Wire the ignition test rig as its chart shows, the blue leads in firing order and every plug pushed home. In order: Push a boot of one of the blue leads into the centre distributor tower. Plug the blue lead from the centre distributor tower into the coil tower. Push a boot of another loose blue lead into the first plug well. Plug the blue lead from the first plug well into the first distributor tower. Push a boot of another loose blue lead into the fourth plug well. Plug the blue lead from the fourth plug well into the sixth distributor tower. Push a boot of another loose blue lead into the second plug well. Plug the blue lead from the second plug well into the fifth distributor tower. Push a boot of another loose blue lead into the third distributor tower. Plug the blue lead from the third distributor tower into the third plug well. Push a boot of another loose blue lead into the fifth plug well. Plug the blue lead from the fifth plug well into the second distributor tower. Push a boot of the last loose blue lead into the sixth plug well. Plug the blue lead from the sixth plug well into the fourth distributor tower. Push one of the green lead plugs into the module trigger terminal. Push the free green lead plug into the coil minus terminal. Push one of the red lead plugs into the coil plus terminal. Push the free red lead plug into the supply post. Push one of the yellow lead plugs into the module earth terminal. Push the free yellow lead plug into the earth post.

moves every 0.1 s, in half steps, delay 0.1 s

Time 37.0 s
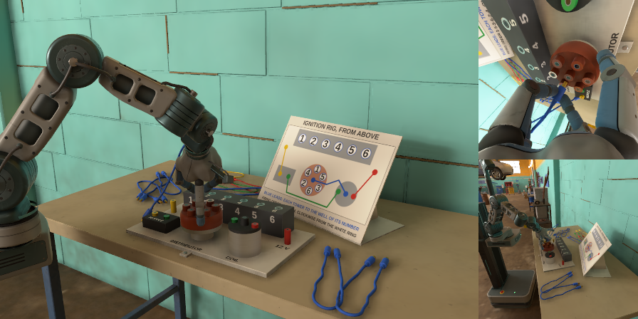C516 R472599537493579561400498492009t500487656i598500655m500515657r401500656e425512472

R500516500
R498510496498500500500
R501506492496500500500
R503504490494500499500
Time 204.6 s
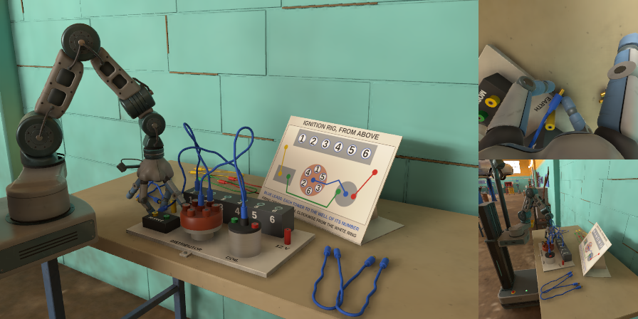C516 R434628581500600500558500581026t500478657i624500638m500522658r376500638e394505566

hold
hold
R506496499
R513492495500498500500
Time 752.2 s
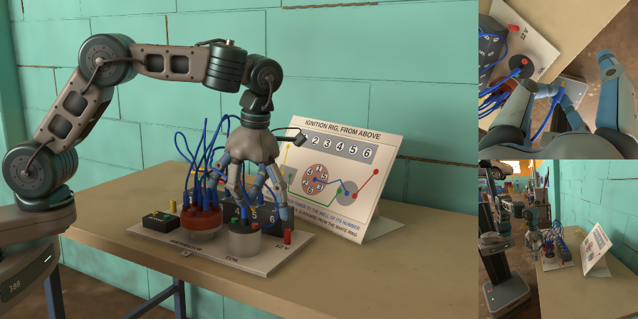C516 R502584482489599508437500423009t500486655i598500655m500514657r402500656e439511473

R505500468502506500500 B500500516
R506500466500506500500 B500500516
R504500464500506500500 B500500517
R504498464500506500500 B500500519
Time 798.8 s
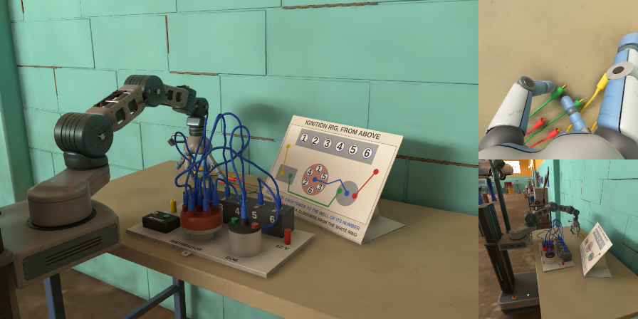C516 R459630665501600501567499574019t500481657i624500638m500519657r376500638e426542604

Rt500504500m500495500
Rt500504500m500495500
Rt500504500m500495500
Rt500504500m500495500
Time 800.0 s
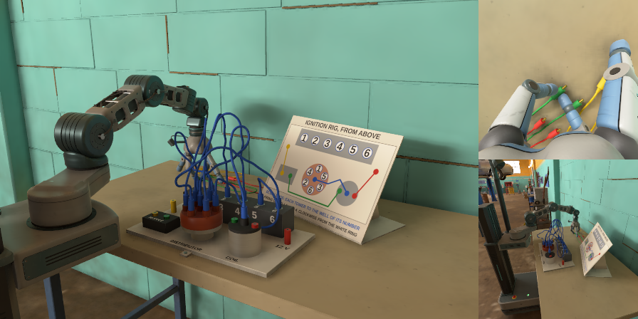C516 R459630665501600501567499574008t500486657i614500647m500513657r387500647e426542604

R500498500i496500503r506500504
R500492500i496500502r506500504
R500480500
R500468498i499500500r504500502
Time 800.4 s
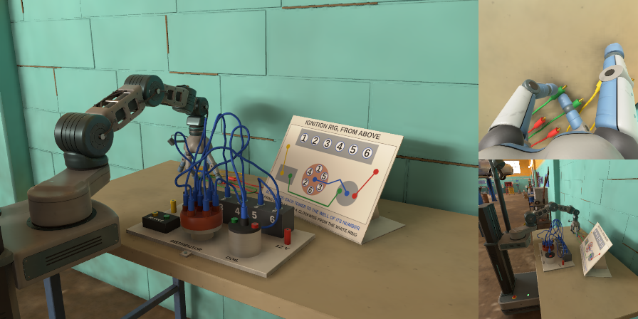C516 R459628665500600500567499574008t500486657i608500651m500513657r393500651e426541604

R498450498i497500502
R498430496i495500503
R491414489r503500501
R484406478
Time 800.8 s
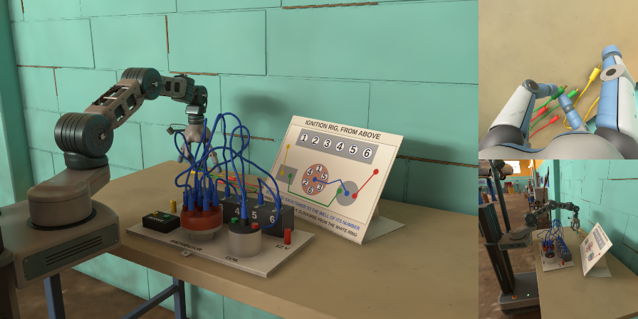C516 R458614664501600501567499574008t500486657i604500653m500513657r396500652e424534601

R473404467e467440470
R465406454
R458408443
R455412435
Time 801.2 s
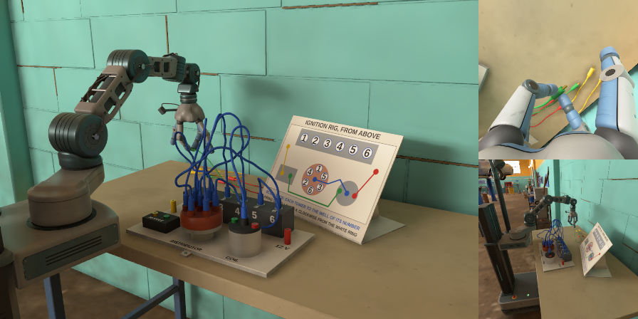C516 R451594655501600501567498574008t500486657i603500653m500513657r398500653e415519592

R451424429
R444440420498502502500
R441460409
R440480403498504502500
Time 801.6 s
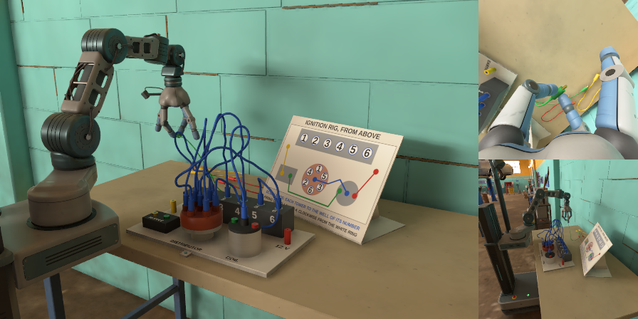C516 R440581638501600502568498574008t500486657i603500653m500513657r398500653e402505576

R440500401496506502500
R440514399496506500500
R446526400498504500500e431480430
R456536401498504500500
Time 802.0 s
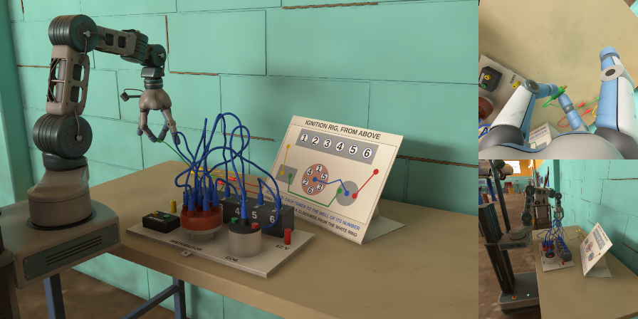C516 R427583617501600501570499571008t500486657i603500653m500513657r398500653e388498559

R470544404498506502500
R485552410498506502500
R499558417498506500500
R506562422498506500500
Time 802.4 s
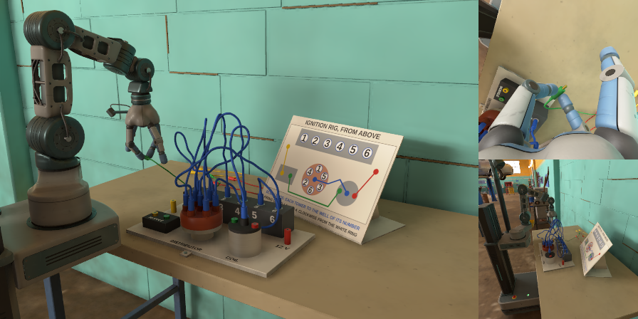C516 R423594598500600501573499568008t500486657i603500653m500513657r398500653e380497549

R517560429498506500500
R531556439
R541548452500504502500e530502519
R548538465502502502500e538506524
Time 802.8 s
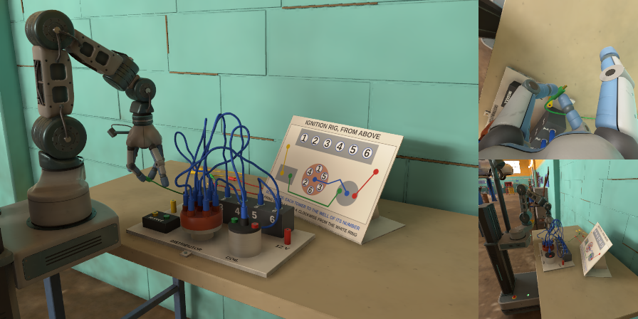C516 R429606585499600501575500566008t500486657i603500653m500513657r398500653e384497551

R551530475504502502500
R554524482504500502500
R556520486504500502500
R554520488504500502500
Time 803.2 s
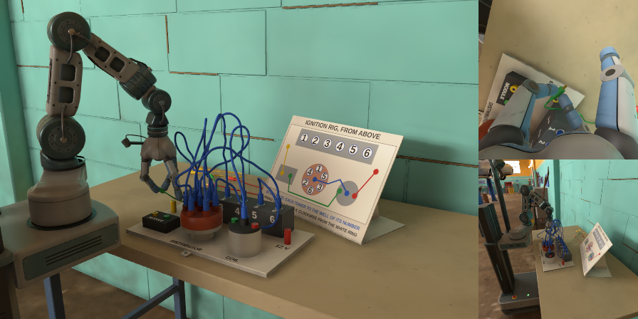C516 R440612581497600504575500566008t500486657i603500653m500513657r398500653e395498554

R543520488
R529522493502500500500
R510518497502500500500
R502510500
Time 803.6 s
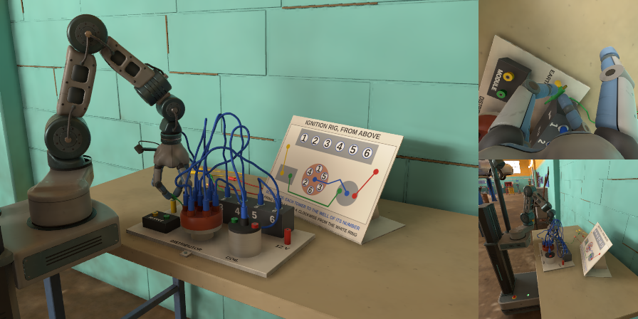C516 R447616579496600505575500566008t500486657i603500653m500513657r398500653e403500556

hold
R500500500
hold
hold
hold
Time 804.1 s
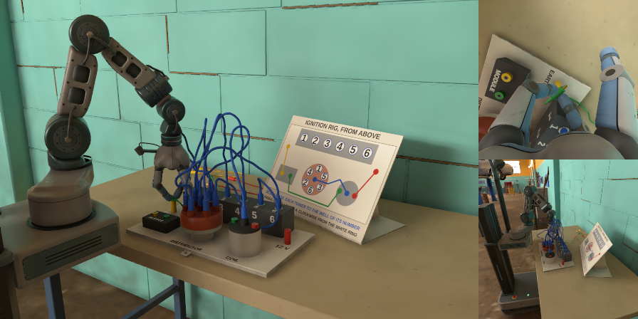C516 R447617579496600506576499566008t500486657i603500653m500513657r398500653e404500556

hold
R500504500t500503499i501500499m500494498r498500500
R500506502t500502499i503500498m500495498r496500498
R500508502500500502500i506500496m500496498r494500497
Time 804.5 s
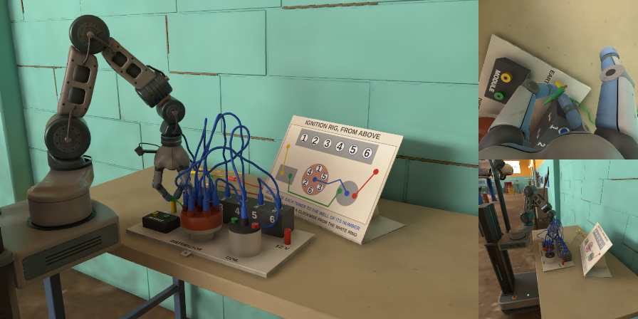C516 R447617579496600506576499566008t500486657i603500653m500513657r397500653e404500556

R500508502498500500500t500502499i508500495m500497499r492500495
R498508504487500491500i508500495m500498499r492500495
R495506506480500482500t500502500i507500495r492500495
R498502504494500495500i506500496m500498499r494500496
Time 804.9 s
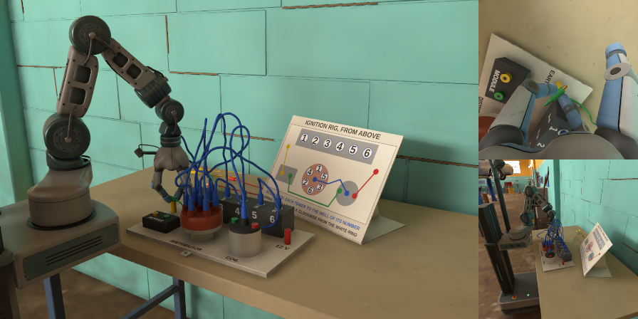C516 R447618580502600498576500565009t500485657i612500647m500513657r388500648e402500558

R502502498513500511500i505500496r495500496
R507502495515500514500i504500497r496500496
Rt500501499i503500498r495500496
Ri503500498
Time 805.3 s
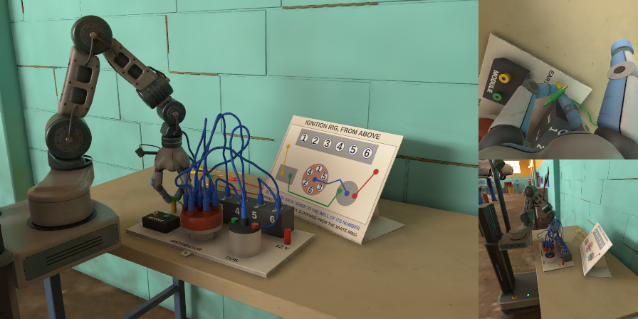C516 R447618579496600505576500565009t500485658i617500644m500514657r382500643e405500557

hold
Rr498500498
Rt500503499m500496499
Rt500506497i498500501m500492496r501500500
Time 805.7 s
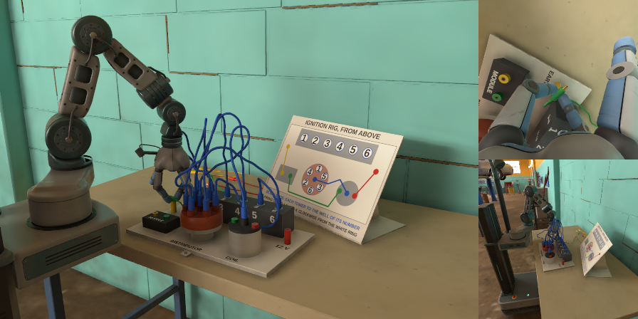C516 R447618580496600505576500565010t500485657i619500642m500513657r379500641e405500557

R498500500t500509495i493500505m500487493r504500503
R496498504t500509495i493500505m500486492r507500505
R493496507i493500505m500486493r507500505
R493496511i493500505r507500505
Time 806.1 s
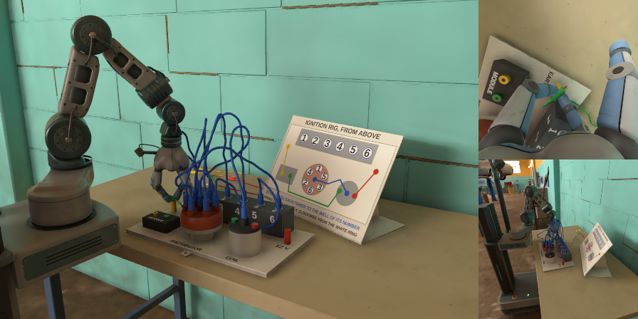C516 R446618580495600505576500565007t500486657i613500647m500513657r384500645e404500557

R491498513i493500505r507500505
R489500513i493500504r507500505
R489502513i493500504r507500505
R491504511i493500504r507500504
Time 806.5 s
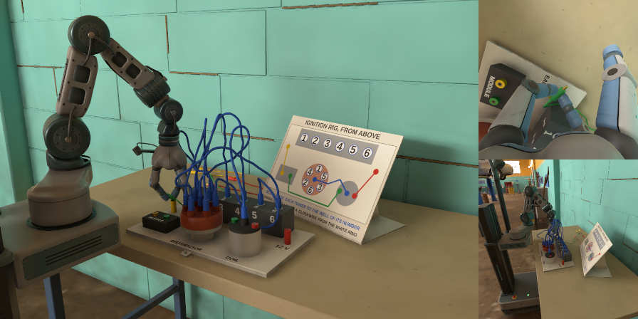C516 R444618583496600505576500565007t500486657i605500652m500513657r392500651e403500558

R493508509i493500504r508500504
R495512506
R498514502r506500503
R500516498
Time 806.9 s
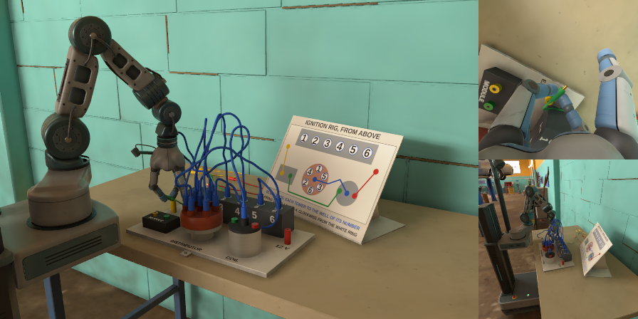C516 R442620584495600505576500565007t500486657i598500656m500513657r400500654e404501559

R502516496
R507516495
R507514493
hold
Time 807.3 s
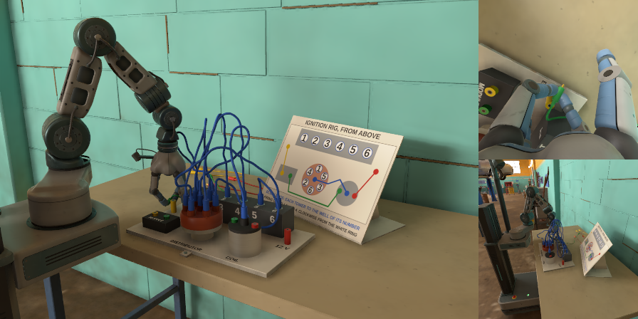C516 R443623583495600505576500565007t500486656i598500656m500513657r403500656e407502560

hold
hold
R496486504t500509496m500483491
R489470507496498496500m500483490
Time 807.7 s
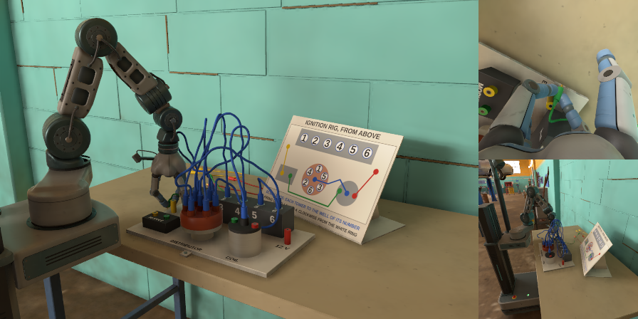C516 R443623584495600505576500565007t500486656i598500656m500513657r403500656e406502559

R482450500491492489500
R478440484486484484500t500510495m500483490
R479446456484462478500
R483462430486440476500e402490454
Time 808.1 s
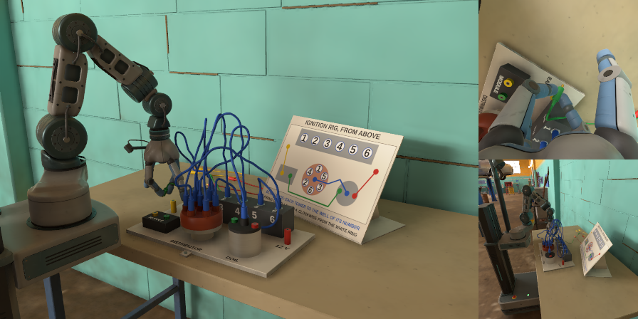C516 R439612580507600497565498576007t500486657i598500656m500512657r403500656e390498554

R489474416488424479500e407496452
R493482411490416479500e415498447
R507492416494412477500e433498453
R516498423498410478500e453498467
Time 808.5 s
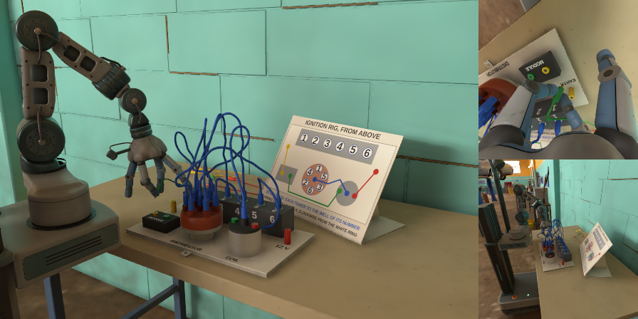C516 R439607562525597501511496599007t500486657i598500656m500512657r403500656e372497543

R523502432501412476500e478498482
R528504441501418476500e507500489
R530510459500438480500e534502498
R530518483499464486500e548502503
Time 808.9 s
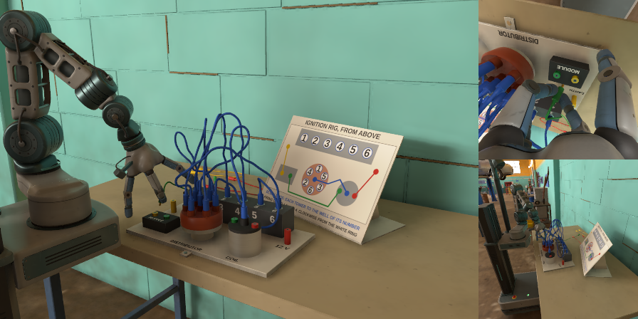C516 R445608550534592519454498589007t500486657i598500656m500512657r403500656e373497541

R522516498499484494500
R510506499
hold
hold
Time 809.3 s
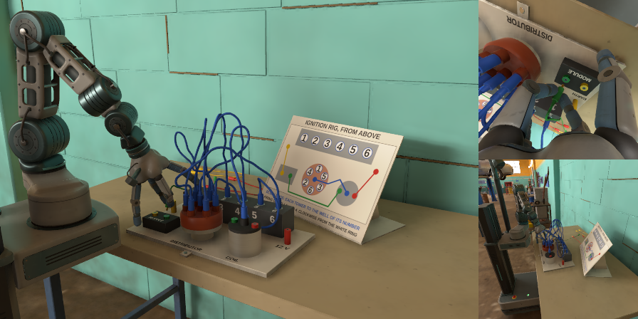C516 R448610550535591521448500585007t500486657i598500656m500512657r403500656e378497541

hold
hold
R495508493496500504500
R491514489491500505500
R495514493e507504495
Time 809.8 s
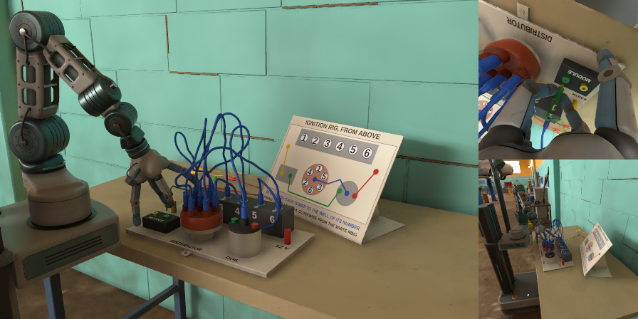C516 R447611549534592519448501585007t500486657i598500656m500512657r403500656e378497541

R500512502498500502500e509504491
R503512506e511504491
R505510507e511504495
R502508504e507504495
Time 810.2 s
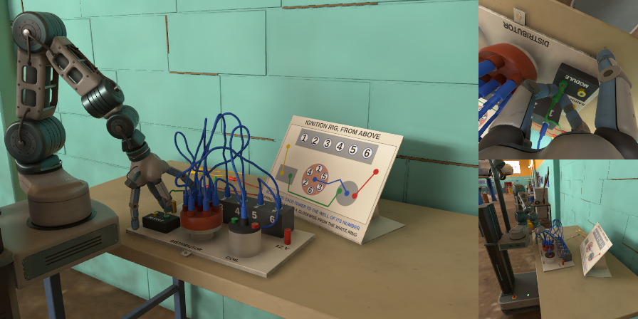C516 R447614550533593518448502585007t500486657i598500656m500512657r403500656e380498539

R498506500e503502492
R492506495
R491508493
hold
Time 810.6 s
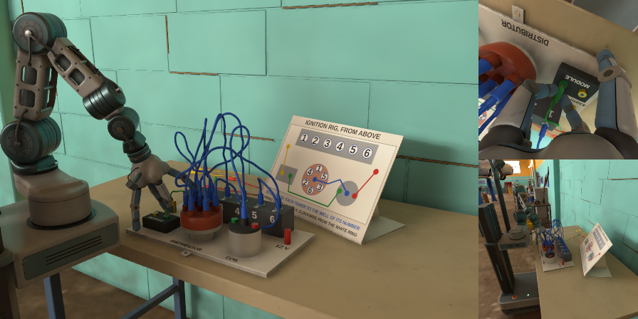C516 R447615550533593518448502585007t500487657i598500656m500512657r403500656e380498538

hold
R494508497
hold
hold
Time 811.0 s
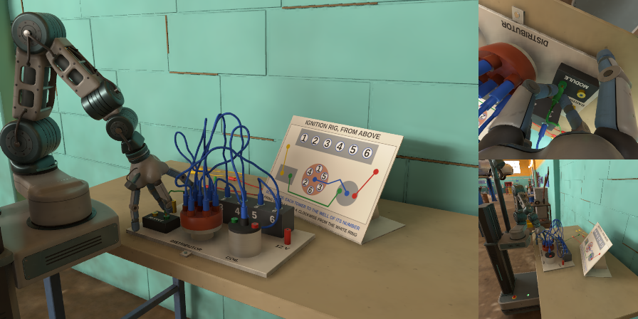C516 R446615550534592518448502585007t500487656i598500656m500512657r403500656e380498538

hold
R498504498
R500500498502500504500
R502498498t500509496m500482490e507500507
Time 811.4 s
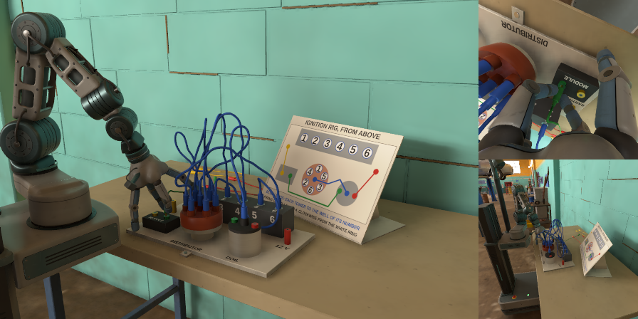C516 R446614549533593518448502585007t500487657i598500656m500512657r403500656e380498538

R502498500504500502500e507498509
R502500502
R502504500
R500508498
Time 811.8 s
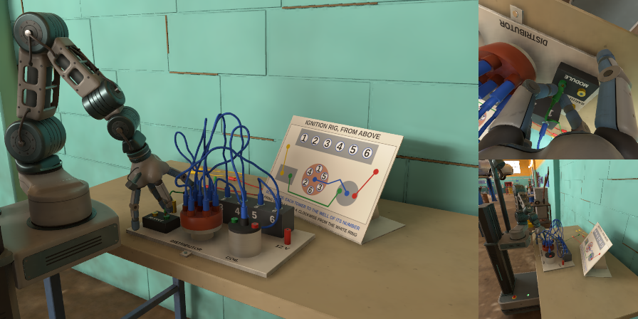C516 R447614550532593520448500585007t500486657i598500656m500512657r403500656e381498539

R498508500
R496510498
R494510497
R494510497
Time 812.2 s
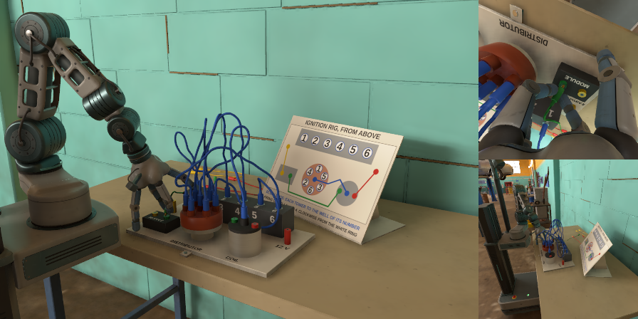C516 R447615549532592520448500585007t500486657i598500656m500512657r403500656e382498539

R494510497
hold
hold
hold
